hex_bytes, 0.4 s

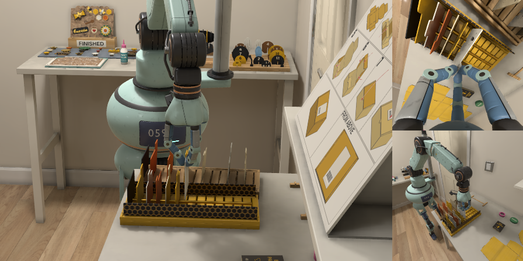R -17 537 1333, 0 100 0, 100 0 -5, 0, tips 0 -8 146, 6 4 146, -6 4 145. Base. Camera 689, 0 33 94, 100 -1 0

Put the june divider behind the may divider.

7EF7FF93580181D7FFF31800800800800800800800800800800800800
